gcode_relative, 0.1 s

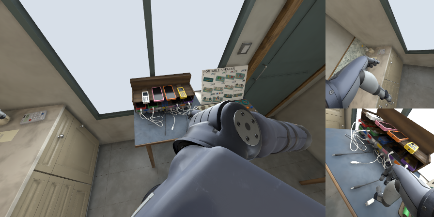R 208 -562 51, 9 17 -98, 96 -28 4, 8, tips 18 31 106, 18 63 108, 6 44 74, -10 41 66, -22 39 59. L 607 60 520, 0 0 -100, -100 0 0, 96, tips 15 12 123, 21 -106 124, 4 -106 125, -13 -107 122, -28 -104 102. Base. Head -53 50. Camera 97 -61 757, 39 -51 -76, -79 -61 0

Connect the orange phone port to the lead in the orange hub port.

T1 G91 G1 X-6.5 Y-1.1 Z-3.5 A-0.9 B0.0 C6.7 S8.0
